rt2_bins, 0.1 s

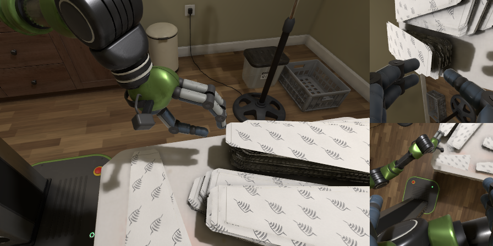R 217 -247 1389, 33 19 -92, 31 -95 -9, 126, tips 0 -75 146, 12 74 147, -12 74 147. L 545 -165 833, 77 -27 -57, -54 19 -82, 31, tips 0 25 146, 12 -24 146, -12 -24 147. Camera 463 -401 1115, 11 66 -75, 99 -17 -1

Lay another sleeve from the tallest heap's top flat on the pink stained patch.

0 128 128 128 128 128 128 0 128 128 128 128 128 128 128 128 128 128 128 128 128 128 128 192 128 128 128 128 128 128 128 128 128
